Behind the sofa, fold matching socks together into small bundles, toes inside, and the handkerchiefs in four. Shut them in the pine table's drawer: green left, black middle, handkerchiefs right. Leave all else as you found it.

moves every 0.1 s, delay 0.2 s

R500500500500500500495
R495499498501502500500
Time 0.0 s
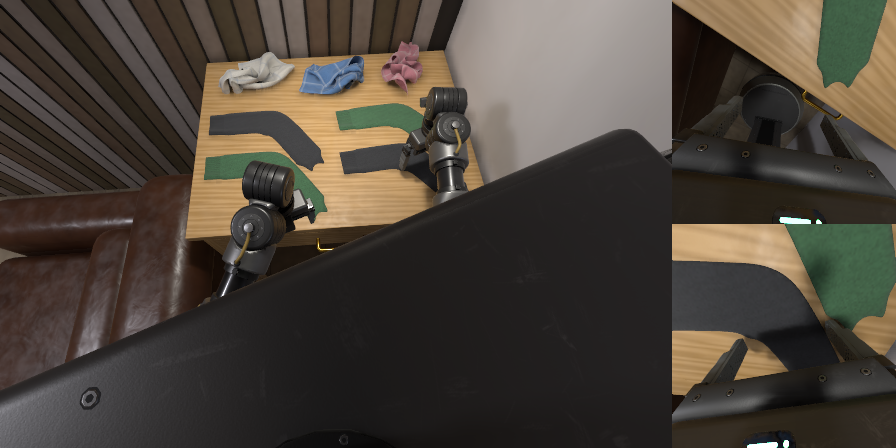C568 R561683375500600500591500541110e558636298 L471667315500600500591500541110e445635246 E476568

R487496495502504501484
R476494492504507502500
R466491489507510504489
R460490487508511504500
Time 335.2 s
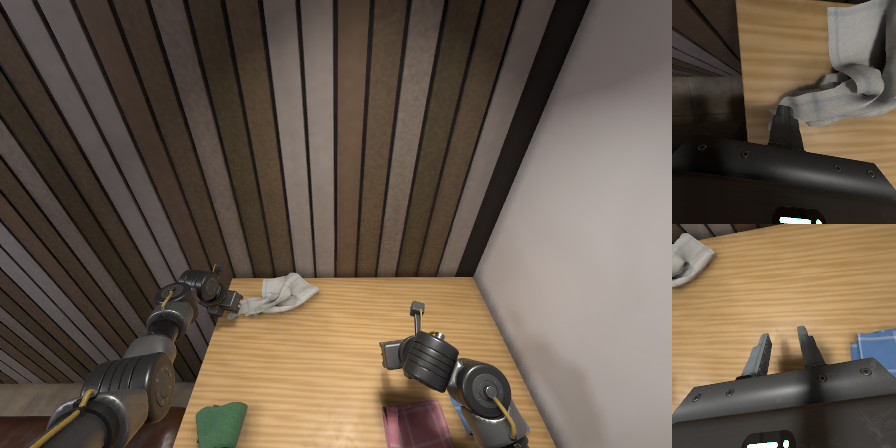C538 R535664343494582557599499513037e578647255 L422695390515594532597492477000e420621300 E500538

L500495498502496501513
L500490498503491502500
L500486498504487503514
L501488496504485503500
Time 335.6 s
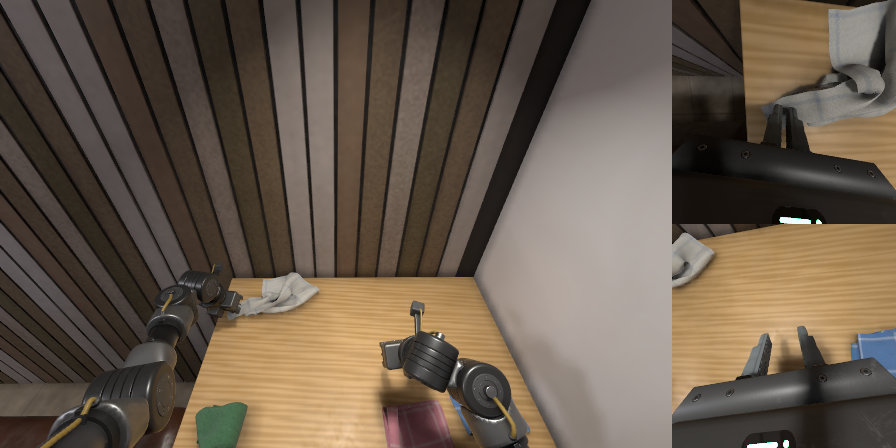C538 R535664343494582557599499513037e579647254 L422693389512593535598494483013e422625296 E500538

L501489497504484502508
L502492498503484501500
L502495499502484501507
L502496499502484502500
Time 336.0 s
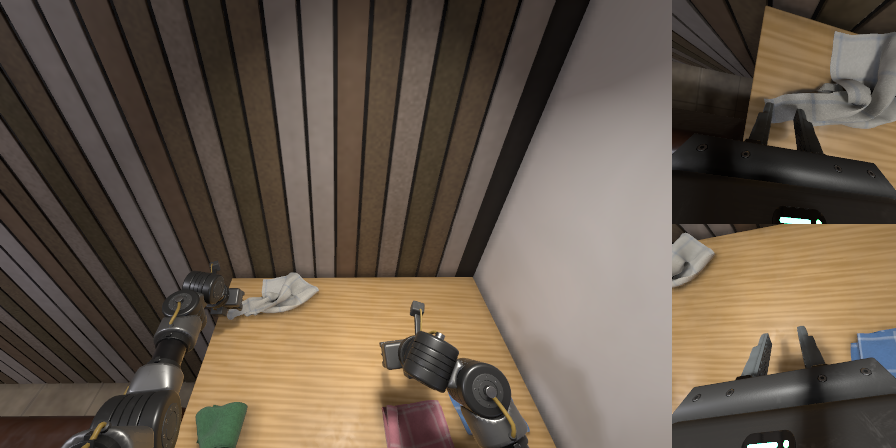C538 R535664343494582557599499513037e578647255 L422689388501591541600497505030e425631289 E500538

L502496499502484502505
L502497500502484502500
L501497501501485502500
L501498500501487501500
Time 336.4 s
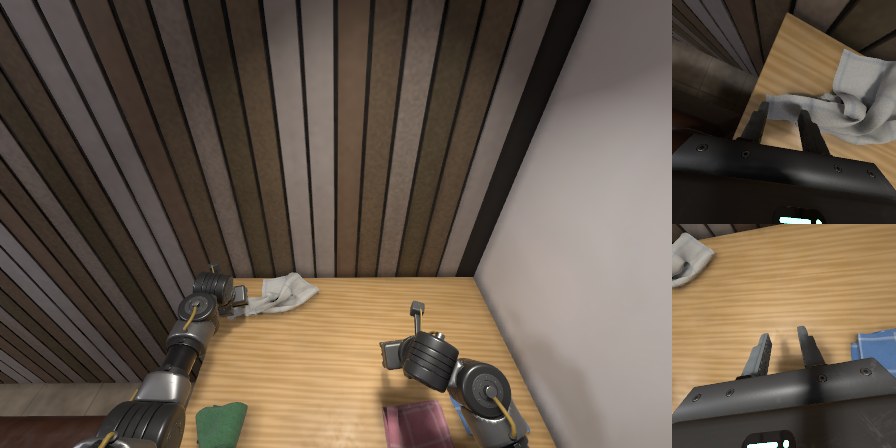C538 R535664343494582557599499513037e578647255 L423687388489590542596499527042e426633288 E500538

L501499500501490501500
hold
L500500500501499501503
L500500500500500500500
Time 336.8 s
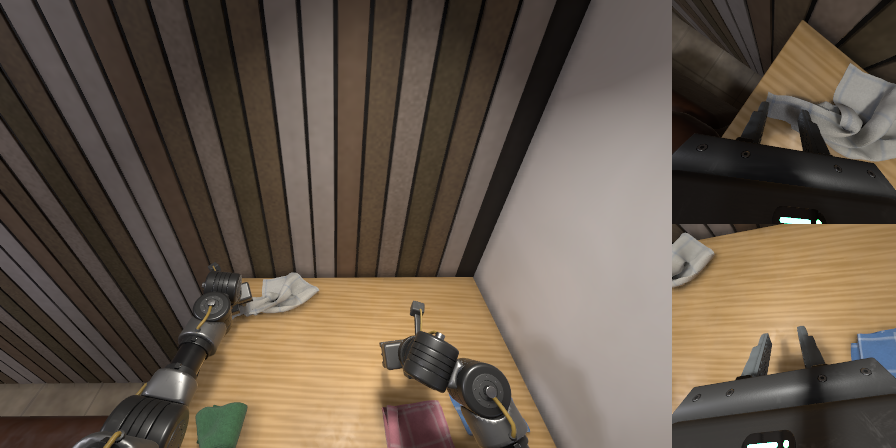C538 R535664343494582557599499513037e578647255 L423687388482589541592500540042e427632288 E500538

hold
hold
hold
hold
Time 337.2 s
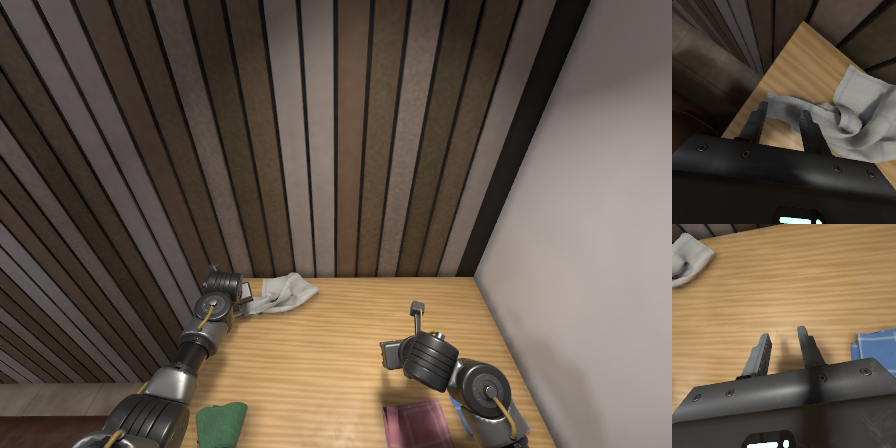C538 R535664343494582557599499513037e578647255 L423687388482589541592500540045e427632289 E500538

L500501502
L500503504
L500506507501499501500
L501508508
L500510507500500500500
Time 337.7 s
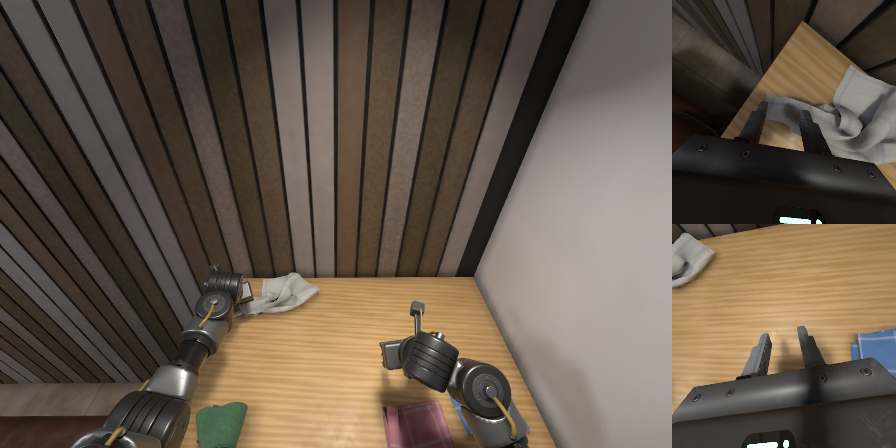C538 R535664343494582557599499513037e579647255 L423688390482589541591500541045e428631290 E500538

L500512504
L500510502499500499500
L500508500
L500504500499500500500
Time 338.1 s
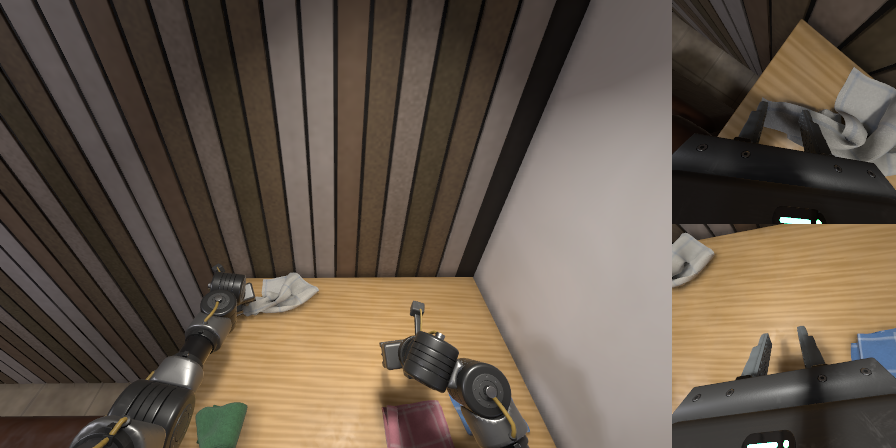C538 R535664343494582557599499513037e579647255 L423693392482589541591500541045e429628293 E500538

hold
L500500500500500500497
L500500500500500500496
L500500500500500500508
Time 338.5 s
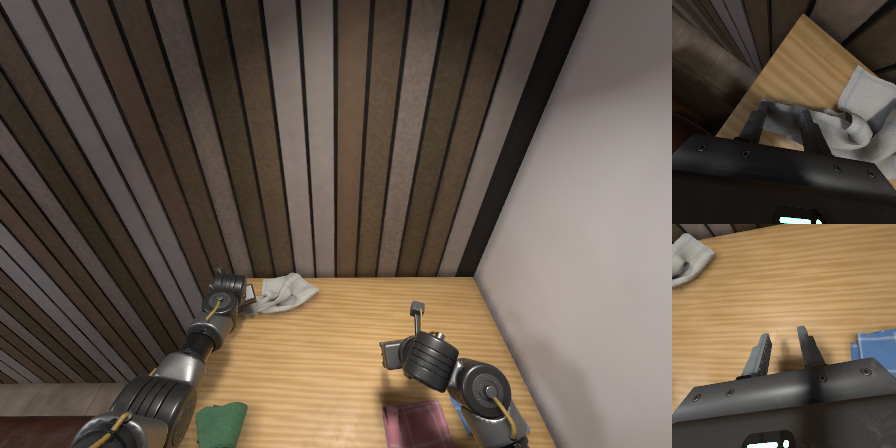C538 R535664343494582557599499513037e578647255 L424694392482590540591500541045e429628294 E500538

hold
L500500500500500500503
hold
hold
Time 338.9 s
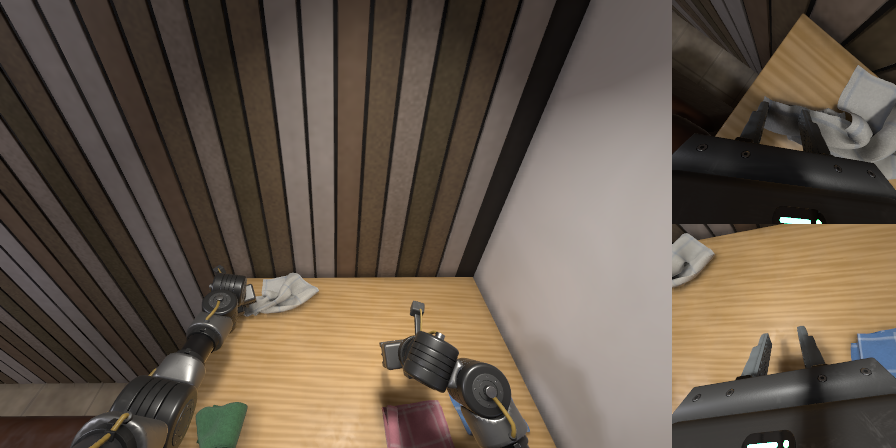C538 R535664343494582557599499513037e579647255 L424694392482590540591500541044e429628294 E500538

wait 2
L500501500500500499500
L500502500501501499500
L500503500501501498500
L499503500
L500502500
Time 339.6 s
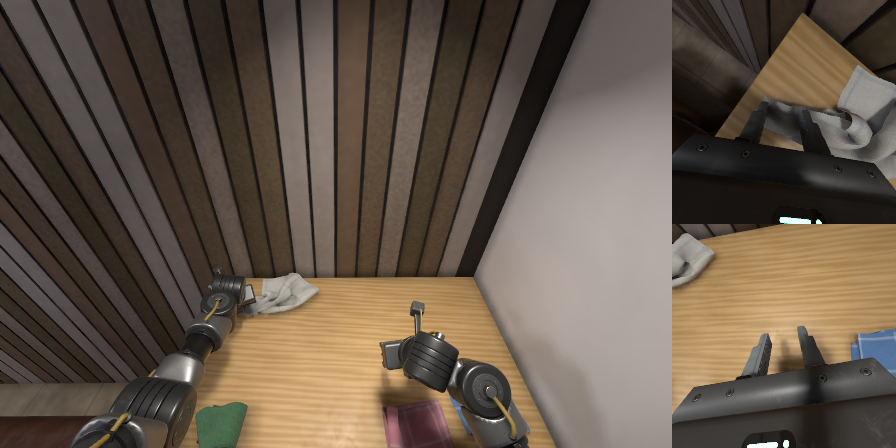C538 R535664343494582557599499513037e578647255 L423694392484590541592498540044e429628294 E500538

hold
L500502500
L500502500500500500490
L500502500500500500490
L500502499500500500490
hold
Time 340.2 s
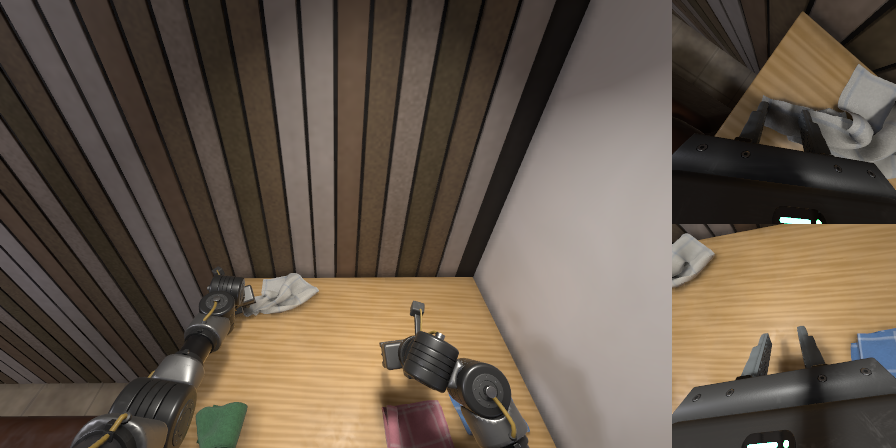C538 R535664343494582557599499513037e578647255 L423695392485590541592497540041e429628294 E500538

L499503499499500500503
hold
L499503499499500501495
hold
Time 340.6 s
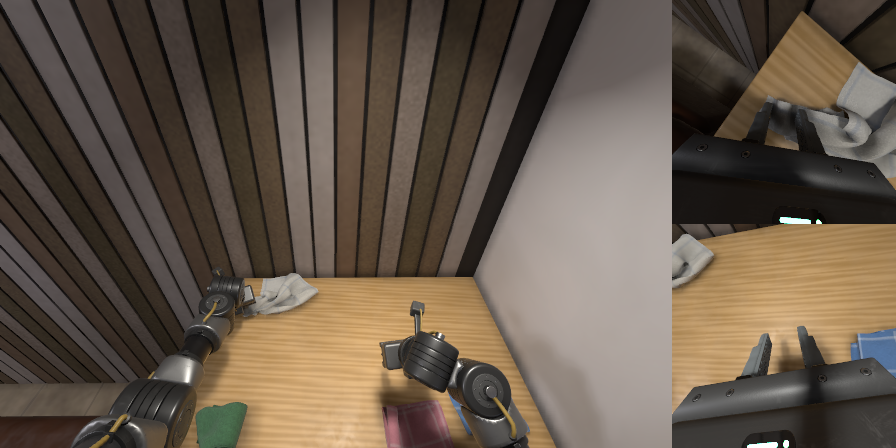C538 R535664343494582557599499513037e578647255 L424695392485590541592497540034e429628294 E500538

hold
L499503499500500500500
hold
hold
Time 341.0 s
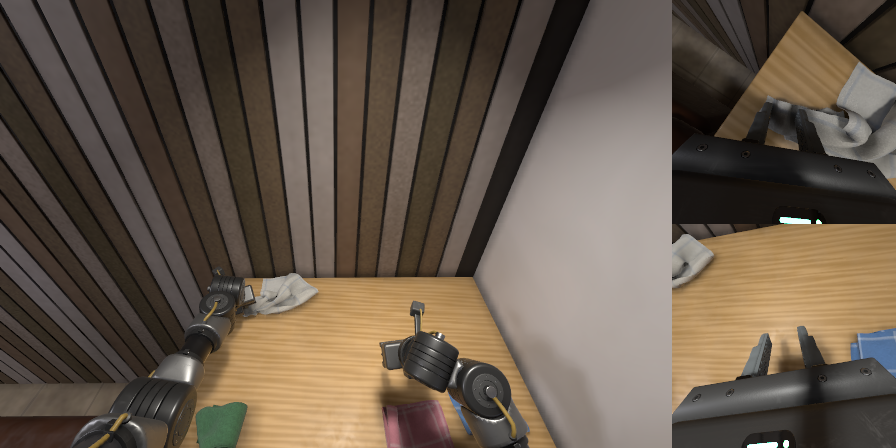C538 R535664343494582557599499513037e578647255 L424695392484590542592497540029e429628294 E500538

L499503499499500500493
hold
hold
hold
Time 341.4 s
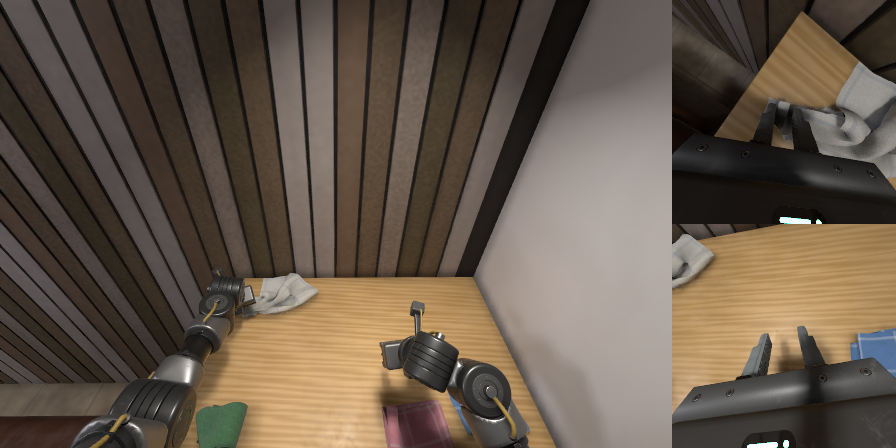C538 R535664343494582557599499513037e578647255 L423695392485590542592497540023e429628294 E500538

L500503499499500501494
hold
L500503500
hold
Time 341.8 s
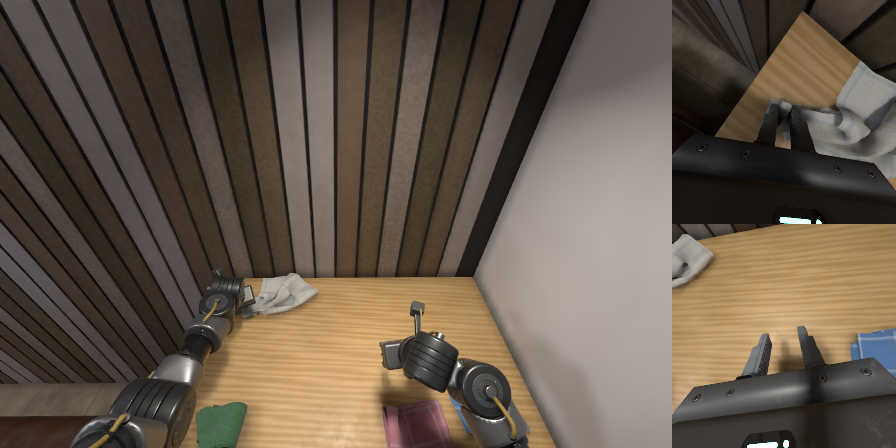C538 R535664343494582557599499513037e578647255 L423695392484590541592498540017e429628294 E500538

L500503499500500500493
hold
L500503499500500500494
L500503500499500499494
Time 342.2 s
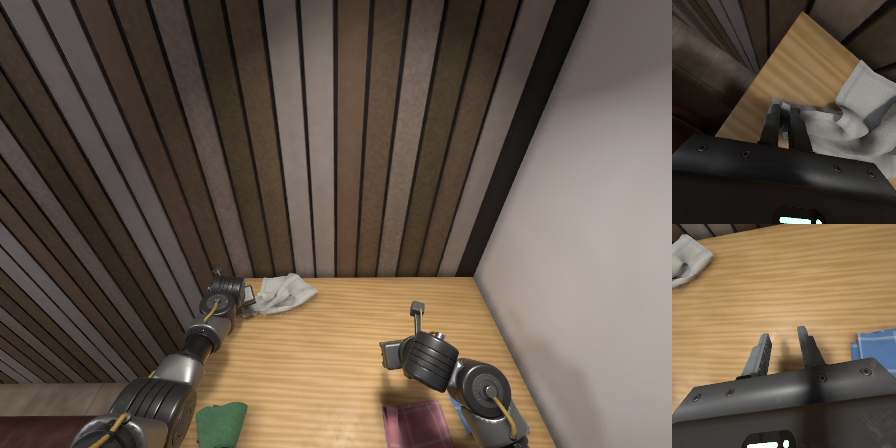C538 R535664343494582557599499513037e578647255 L423695392484589542592498540013e429628294 E500538

L500503500
hold
L500503499500500500495
hold
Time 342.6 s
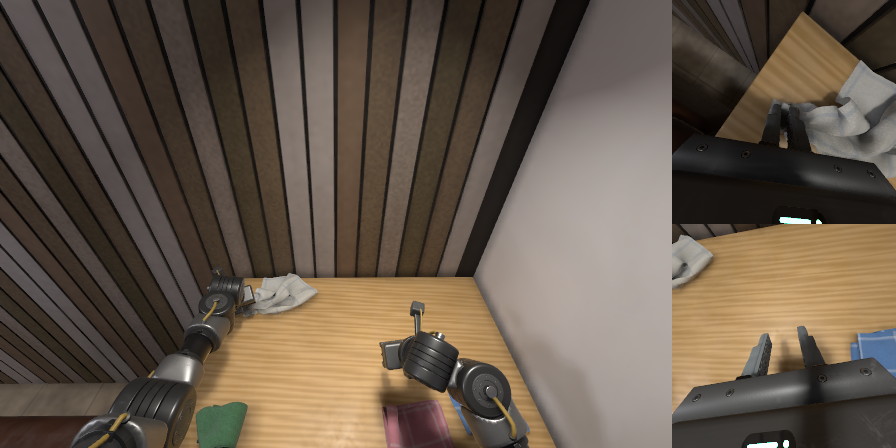C538 R535664343494582557599499513037e578647255 L423695392485590541592497540011e429628294 E500538

L500503499
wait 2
L501495498501501500500
L501486498502503500500
L502474498505505500500
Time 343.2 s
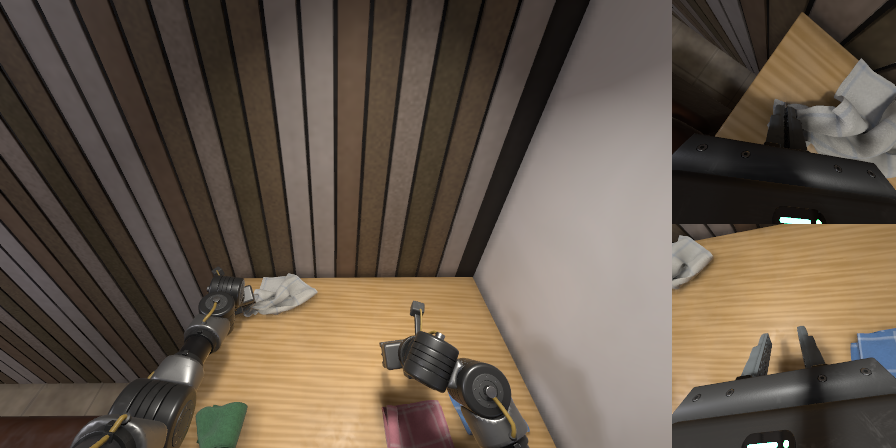C538 R535664343494582557599499513037e578647255 L423695392485589542592497540003e429629293 E500538

L503467497507506500500
L505465495508507501500
L507464495508507501500
L509465496508507500500
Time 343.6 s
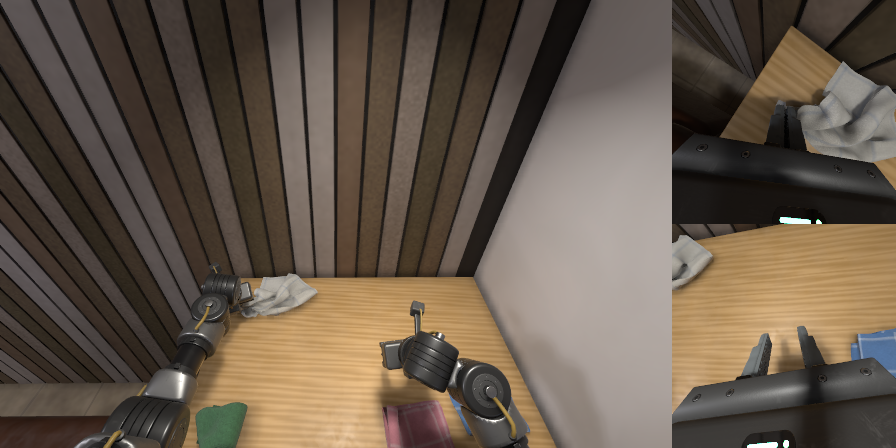C538 R535664343494582557599499513037e578647255 L425682391488585551595495532003e427634285 E500538

L511466496508507500500
L513466496508506501500
L515467494508506501500
L517467494508506501500
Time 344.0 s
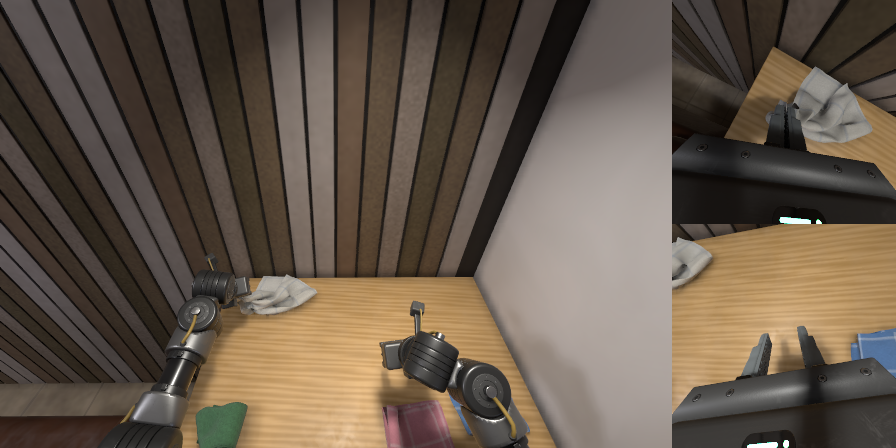C538 R535664343494582557599499513037e578647255 L428670389492580560597492523003e426638279 E500538

L518469494507506500500
L519469495507506501500
L519469495507506501500
L519470495506506501500
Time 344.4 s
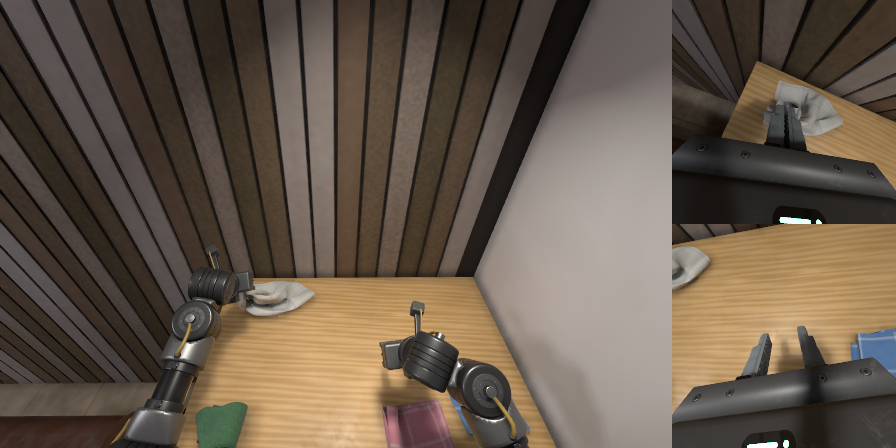C538 R535664343494582557599499513037e579647255 L435657387497573568599491514003e427640275 E500538

L520470495506505501500
L520470494506505501500
L520469494506506501500
L521471494506506501500
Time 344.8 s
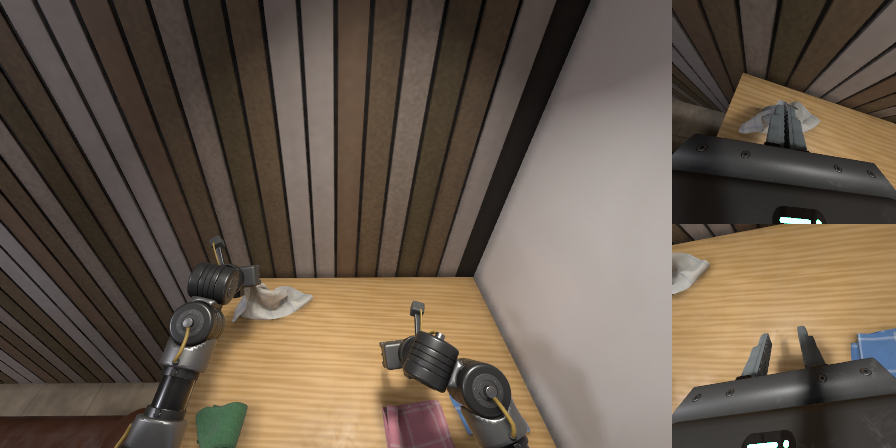C538 R535664343494582557599499513037e578647255 L444643384501566575600493505003e427640274 E500538

L522471494506506502500
L523472494506505502500
L524472494506505502500
L524473494505506501500
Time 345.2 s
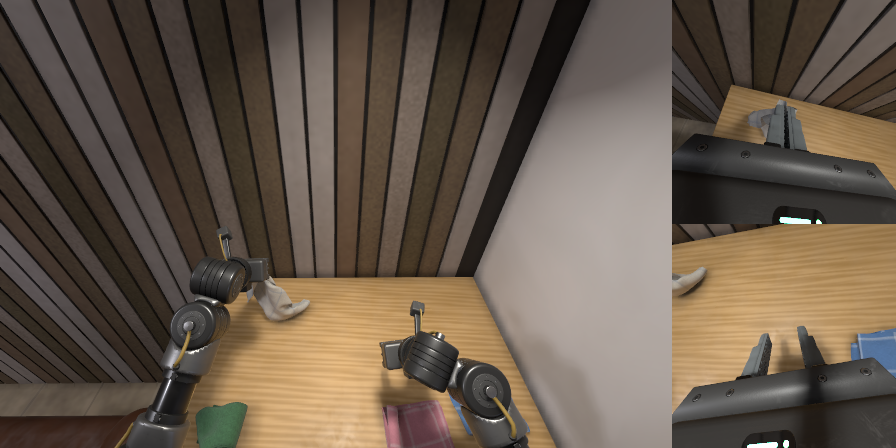C538 R535664343494582557599499513037e578647255 L452632382506560580600495497003e427640276 E500538

L524473494505506501500
L526473494505506501500
L525473494505506502500
L525474495504507501500
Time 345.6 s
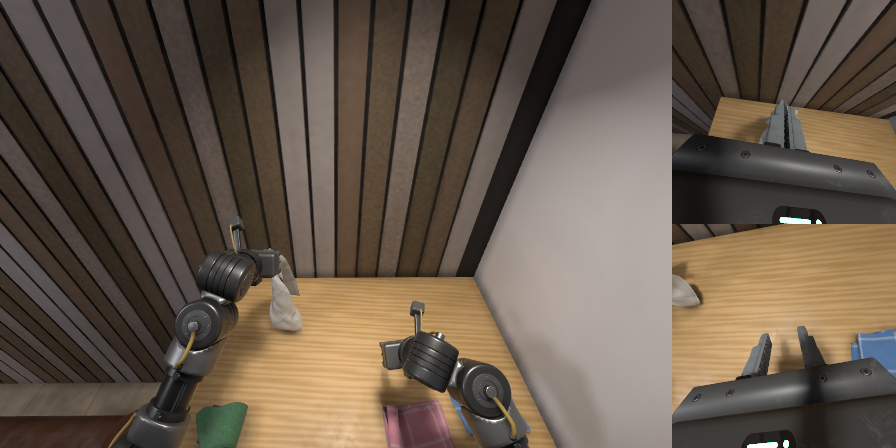C538 R535664343494582557599499513037e579647255 L462621379511554583599497489003e426638279 E500538

L526474495504507500500
L528475495504507499500
L528476496504507500500
L523480497504506500500
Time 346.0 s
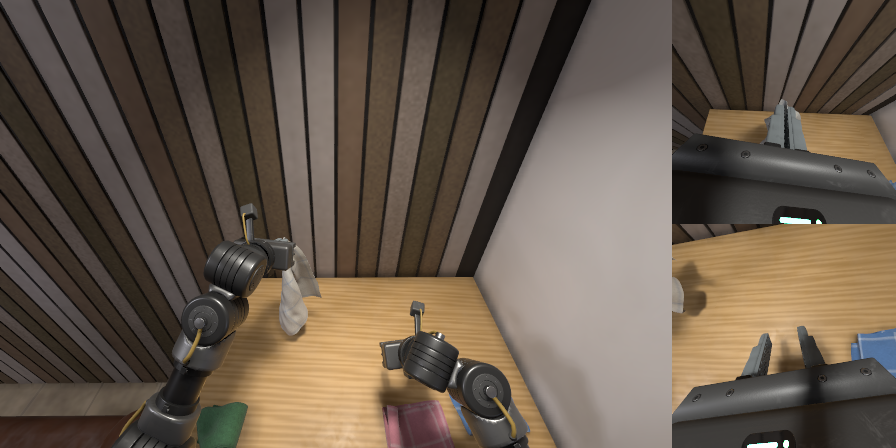C538 R535664343494582557599499513037e579647255 L472611377518549585598499480003e434636282 E500538

L517485498503504500500
L508492499
L503497499
hold
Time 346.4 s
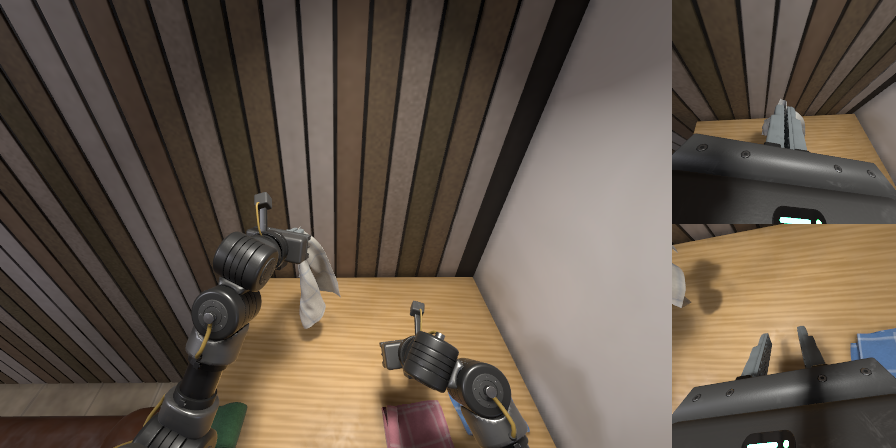C538 R535664343494582557599499513037e578647255 L480603376524545586596500473003e438635285 E500538

L500500500
hold
hold
hold
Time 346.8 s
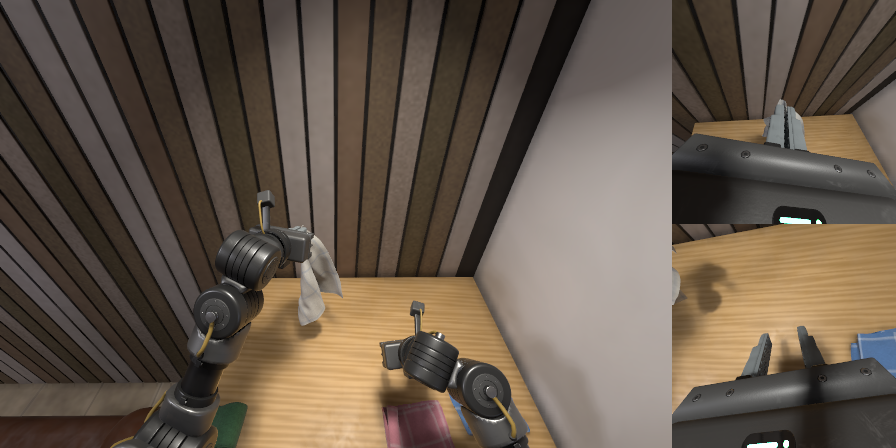C538 R535664343494582557599499513037e579647255 L481603376524545586596500473003e439635285 E500538

hold
hold
hold
hold
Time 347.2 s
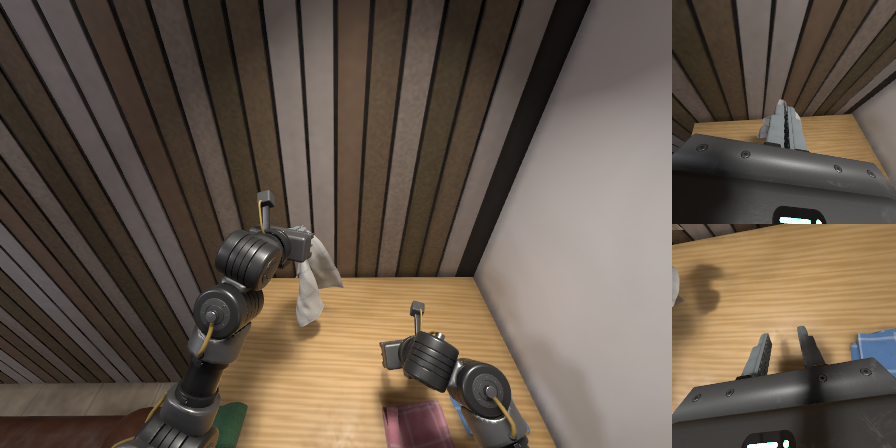C538 R535664343494582557599499513037e579647255 L481603376524545586596500473003e439635285 E500538

hold
hold
hold
hold
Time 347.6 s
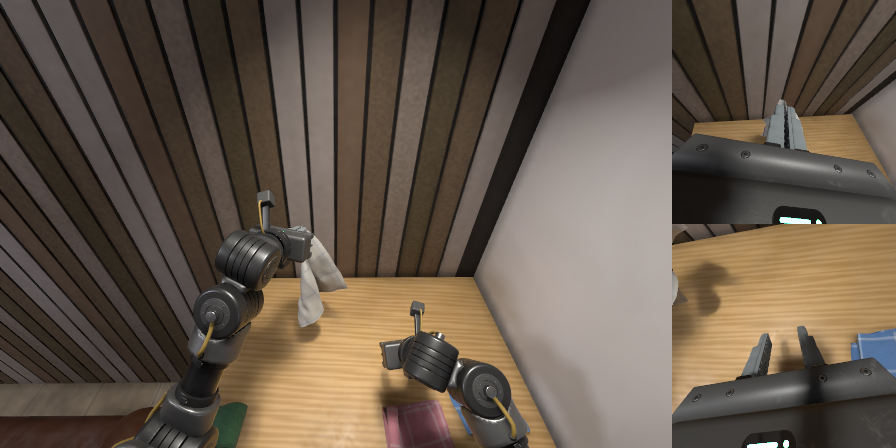C538 R535664343494582557599499513037e578647255 L481603376524545586596500473003e438635285 E500538

hold
hold
hold
hold
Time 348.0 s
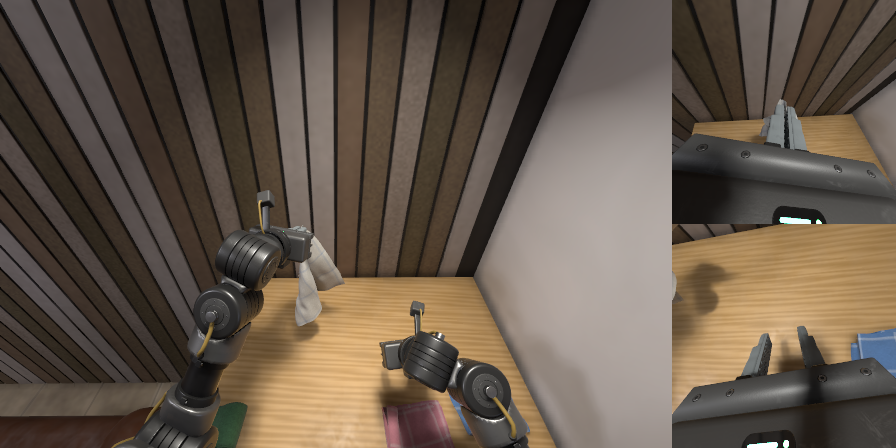C538 R535664343494582557599499513037e578647255 L481603376524545586596500473003e438635285 E500538

hold
hold
hold
hold
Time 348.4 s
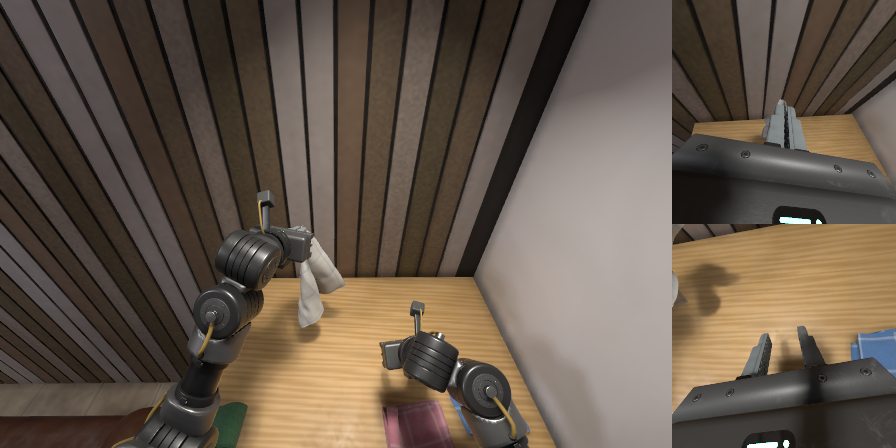C538 R535664343494582557599499513037e579647255 L481603376524545586596500473003e438635285 E500538

hold
hold
hold
hold
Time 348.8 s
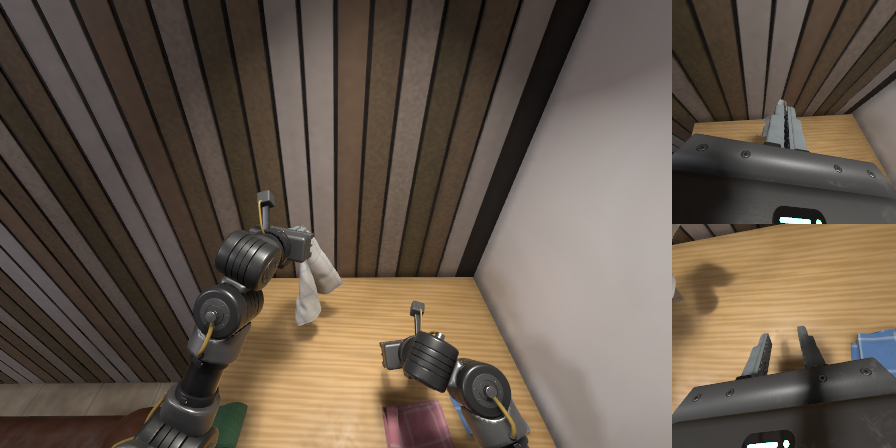C538 R535664343494582557599499513037e579647255 L481603376524545586596500473003e438635285 E500538

hold
hold
hold
hold
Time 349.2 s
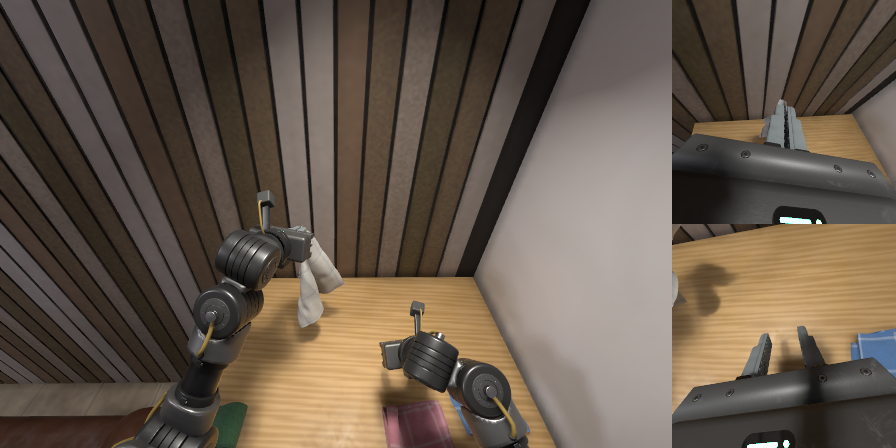C538 R535664343494582557599499513037e579647255 L481603376524545586596500473003e438635285 E500538

hold
hold
hold
hold
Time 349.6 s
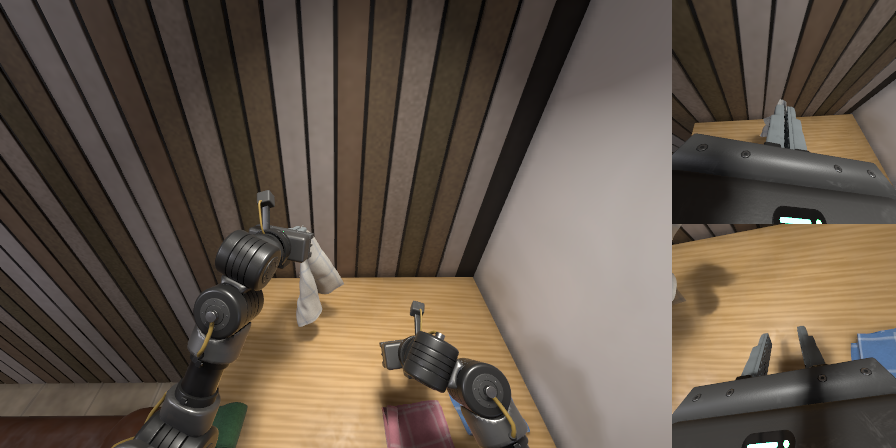C538 R535664343494582557599499513037e579647255 L481603376524545586596500473003e438635285 E500538

hold
hold
hold
hold
hold
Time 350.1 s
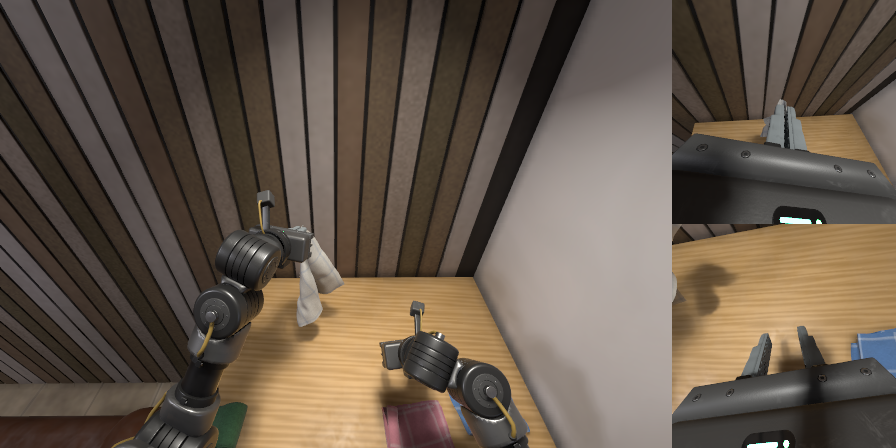C538 R535664343494582557599499513037e579647255 L481603376524545586596500473003e438635285 E500538

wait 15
R499499501501498500500 L500501500503500499500
R499498501502496501500 L501502501505500499500
R499497503504493502500 L501505502508500499500
R497496503505491503503e498502492 L501506503509501498500
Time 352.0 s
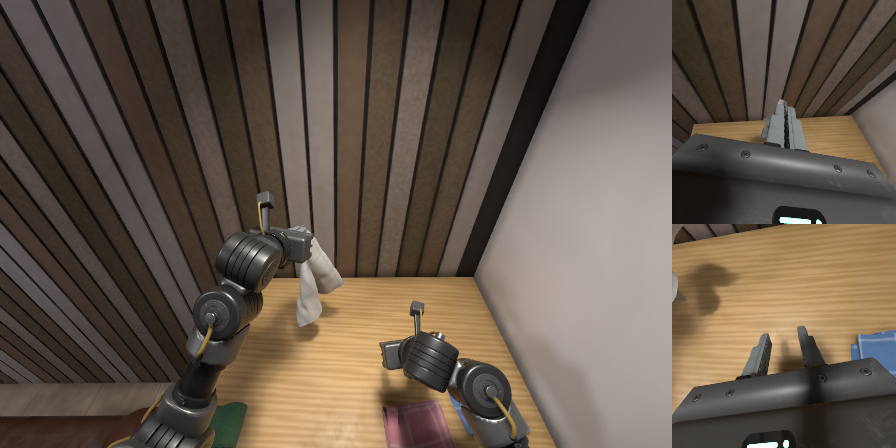C538 R535664343492581558599499515037e578647254 L481603376524542587596500473003e433635285 E500538

R497495504506490503500e498501494 L500508502509501497500e462494500
R498495504506490503500e499501495 L503506502507502497500e479498496
R499495505506490503500 L503504503505504498500e488501494
R498495505506490503500 L504504503503506498500e497505491
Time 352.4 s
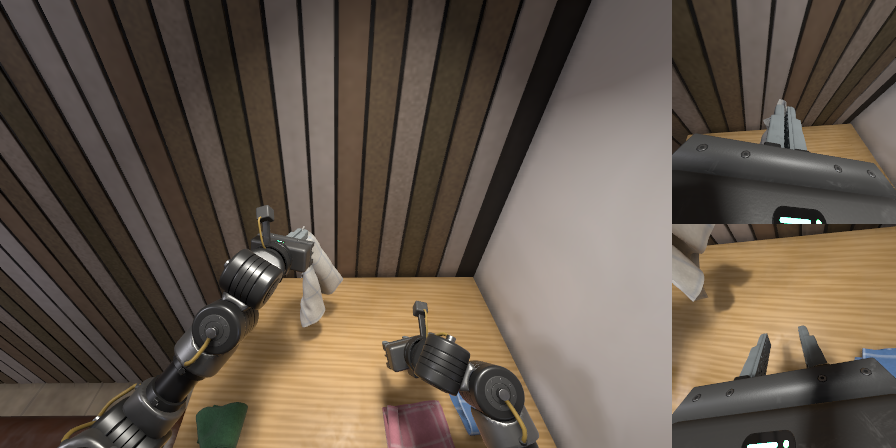C538 R535662345481576562596501528040e578647251 L481606378527531591596500472003e418632286 E500538

R497495505506491502500 L503503503502508498500
R497495505506491502500 L503503503501510498500
R497496504505491502503 L502503503501512499500
R497496504505492502500 L502503503501512499500
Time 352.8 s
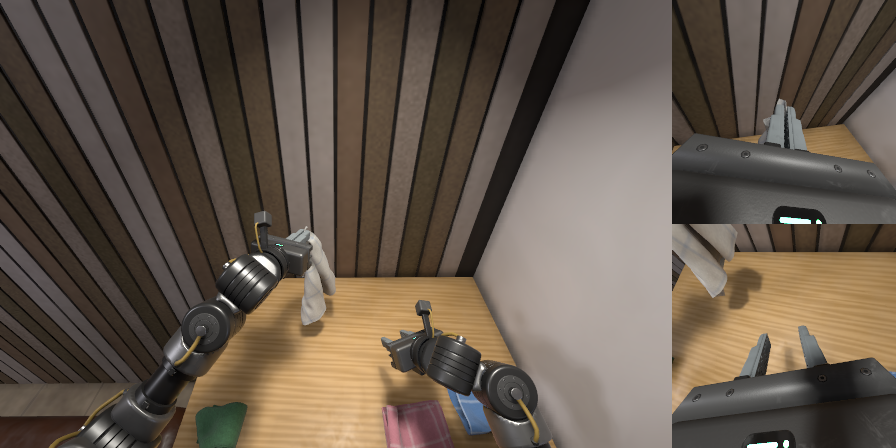C538 R533660347470570565591501541040e582647251 L483607379537527589593499462003e415633284 E500538

R497496504505493502500 L503502502502512500500
R497496504505494502500 L503502502502512500500
R497495504506494502500 L503501501502511500500
R497495504506494501500 L502500502501511500500
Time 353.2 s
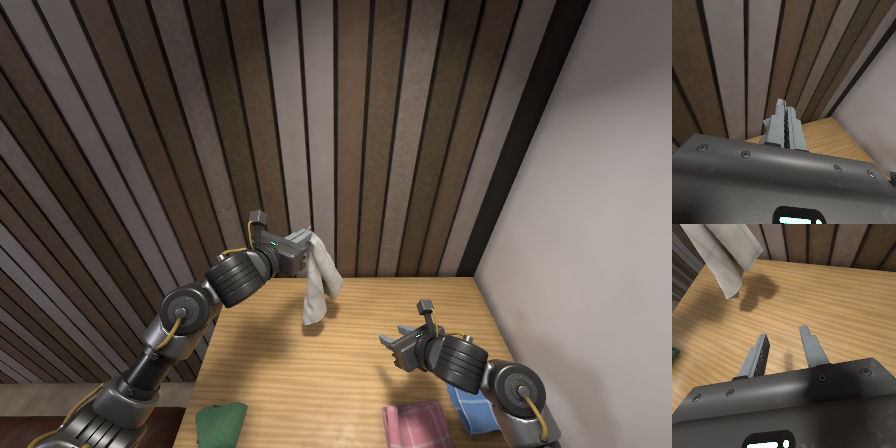C538 R532658348461564566586501550043e585646251 L484608380551525582585500447003e410630286 E500538

R497496504506494501500 L503501501501511500500
R496496504506494501503 L502501502501511501500
R495496503507494501500 L503501502500512501500
R495496503507495501500 L502500502500512501500
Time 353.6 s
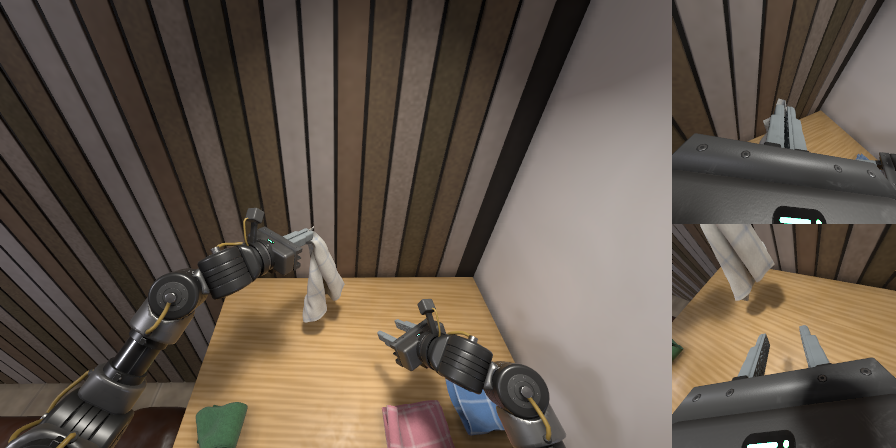C538 R531657350455558568582497557043e587646250 L485609381563524574576501435003e405626289 E500538

R495496503506495501500 L502501501499512501500
R495496504506496501500 L502501501499512501500
R495496504506496501500 L502500501498512501500
R495497503505497501500 L502500501498511501500
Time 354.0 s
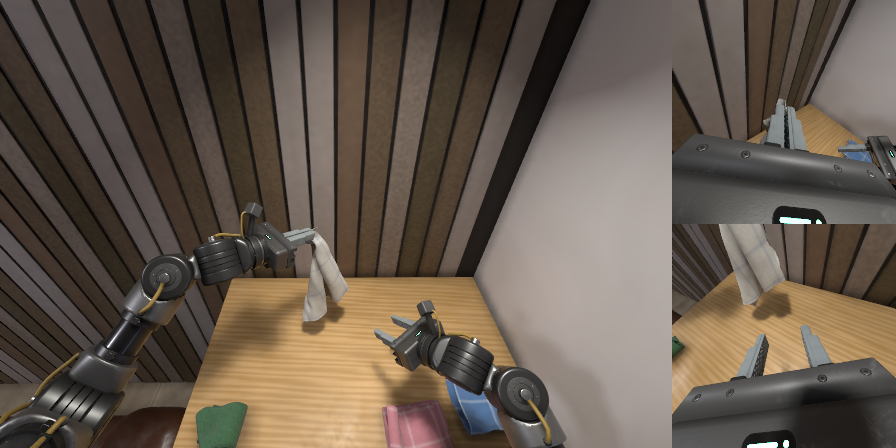C538 R529655352449551569578493563046e587646250 L486609381574525563564501423003e402621294 E500538

R496497502504498501500 L502500500499509501500
R496498501503498501500 L501500500499507500500
L501499499499504500500
hold
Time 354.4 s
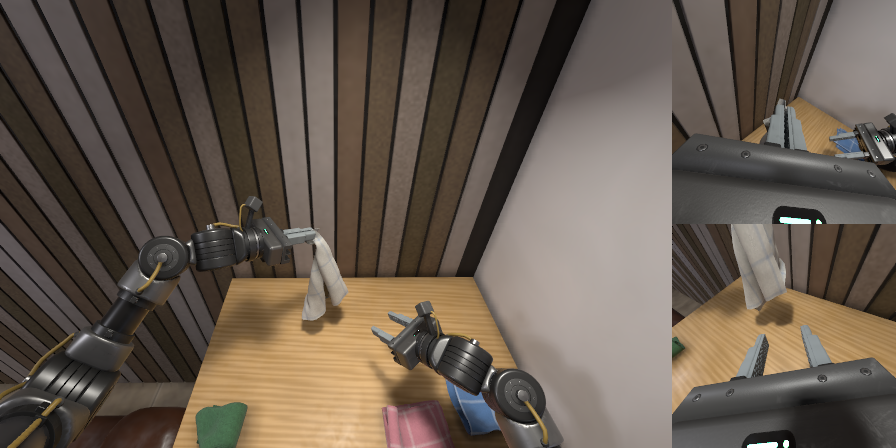C538 R527654353446546570575490565046e586646249 L486609382582527551553500415003e400616298 E500538

hold
L500500500
hold
hold
hold
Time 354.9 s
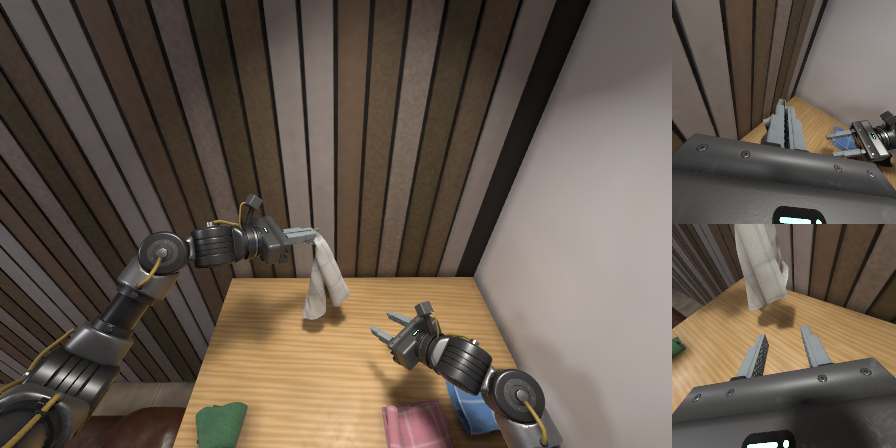C538 R526654353445546570575490565046e586646249 L487609381582527551553500415003e400615298 E500538

hold
hold
hold
hold
hold
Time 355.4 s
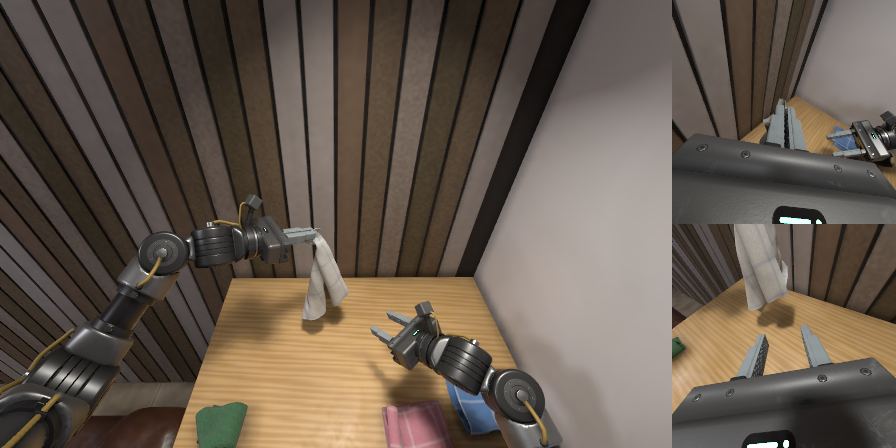C538 R527654353445546570575490565046e586646249 L487609381582527551553500415003e400615298 E500538

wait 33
R500500500500501496500
R500500500500501492500
R499499500499502488500
R500498500498502485500
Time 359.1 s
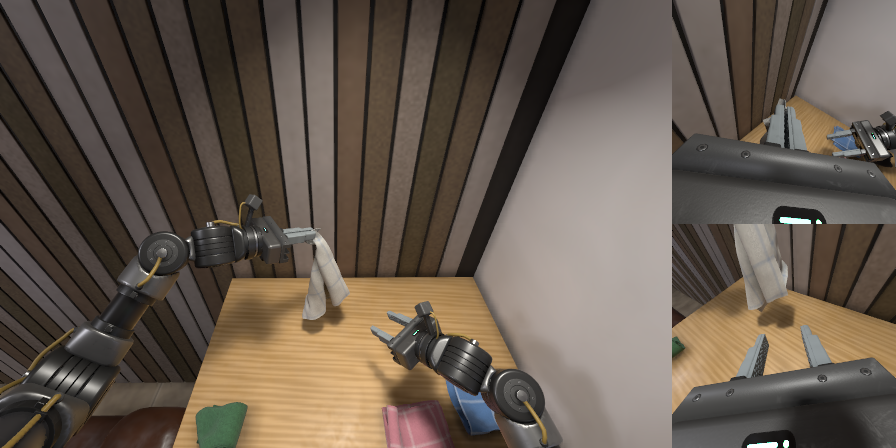C538 R527654353448548570575487565046e586646249 L487609381582527551553500415003e400615298 E500538

R500499501498502483500
R500499502499501482500
R499499502499500482500
R499498503499499482500
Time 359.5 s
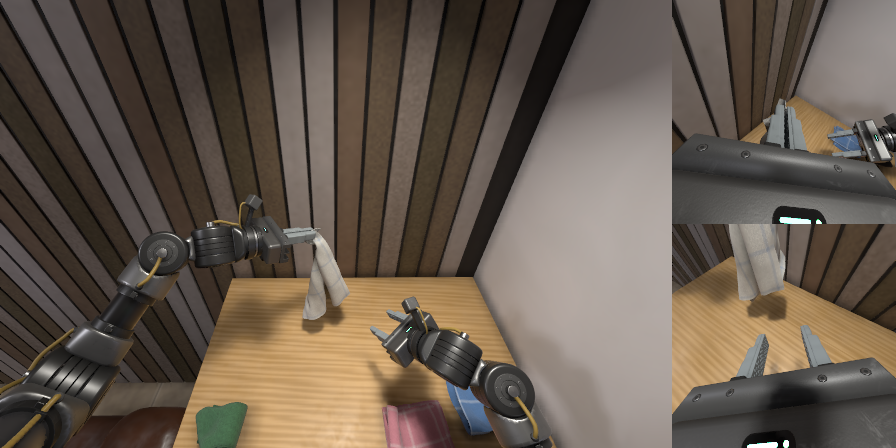C538 R527654353461559571573473563046e583646254 L487609381582527551553500415003e400615298 E500538

R499498503499499482500
R500499504499498482500
R500499504498497482500
R500499505498496483500
